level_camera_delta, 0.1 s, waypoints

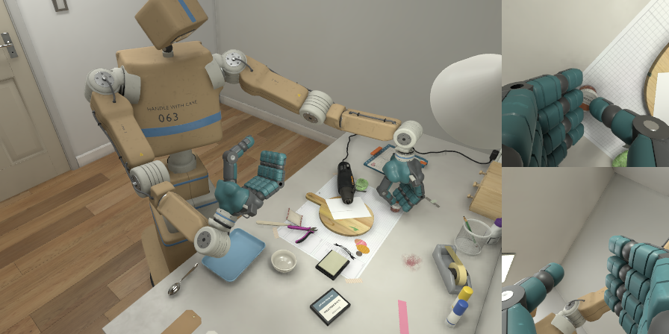R 24 491 735, 46 -64 61, 76 65 11, 59, tips 0 -44 180, 43 41 184, 14 41 184, -14 41 184, -43 41 184. L 534 801 899, 11 99 -5, -99 11 -4, 7, tips 0 19 177, 43 -14 183, 14 -14 183, -14 -14 183, -43 -14 183. Camera 1605, 0 59 81, 100 0 0

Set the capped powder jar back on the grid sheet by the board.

R500500500500500500501t500499500i500500500m500500500r500500500l500500500 L500500500500501499506t500504502i500492500m500492500r500492500l500492500
